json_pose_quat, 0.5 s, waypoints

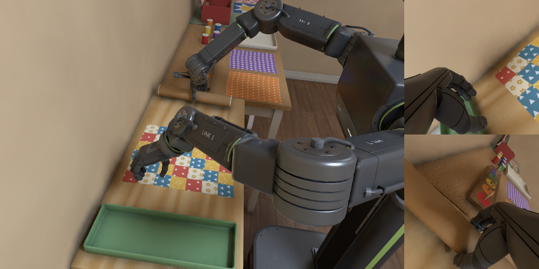R 571 -354 28, 0 0 -100, 2 -100 0, 40, tips 14 9 104, 18 62 105, 3 62 105, -11 61 102, -23 59 92. L 601 173 114, 0 0 -100, -100 0 0, 36, tips 13 -15 105, 18 -64 105, 3 -64 105, -10 -64 102, -23 -66 92. Base. Camera 444 664 661, 6 -77 -63, -99 -14 7
{"right": {"position": [0.571, -0.354, 0.028], "rotation": [0.002, -1.000, -0.008, 0.001], "gripper": 0.040, "thumb": [0.014, 0.009, 0.104], "index": [0.018, 0.062, 0.105], "middle": [0.003, 0.062, 0.105], "ring": [-0.011, 0.061, 0.102], "little": [-0.023, 0.059, 0.092]}, "left": {"position": [0.601, 0.173, 0.114], "rotation": [0.002, -0.707, 0.707, 0.000], "gripper": 0.036, "thumb": [0.013, -0.015, 0.105], "index": [0.018, -0.064, 0.105], "middle": [0.003, -0.064, 0.105], "ring": [-0.010, -0.064, 0.102], "little": [-0.023, -0.066, 0.092]}, "base": [0.000, 0.000, 0.000]}

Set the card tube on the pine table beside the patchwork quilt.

{"right": {"position": [0.569, -0.285, 0.072], "rotation": [0.002, -0.989, -0.148, 0.001], "gripper": 0.025, "thumb": [0.013, 0.025, 0.102], "index": [0.018, 0.054, 0.103], "middle": [0.003, 0.058, 0.105], "ring": [-0.011, 0.060, 0.102], "little": [-0.023, 0.058, 0.092]}}
